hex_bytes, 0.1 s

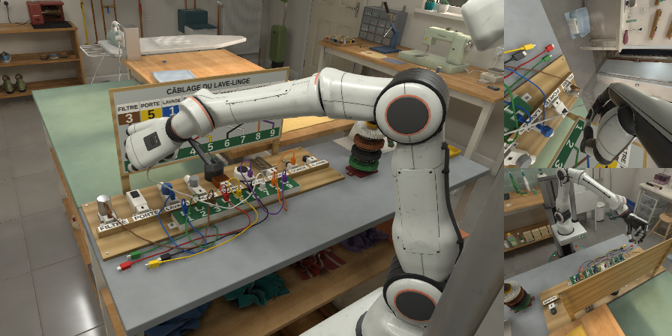R -232 521 882, -13 62 77, -91 24 -35, 2, tips 21 50 155, 26 81 158, 9 65 86, -15 62 78, -32 60 71. Base. Camera 727, 3 51 86, 100 -6 0

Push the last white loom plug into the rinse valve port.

8498658587C0916852FFF8008008008008008008008008008077FB818800800800800800800
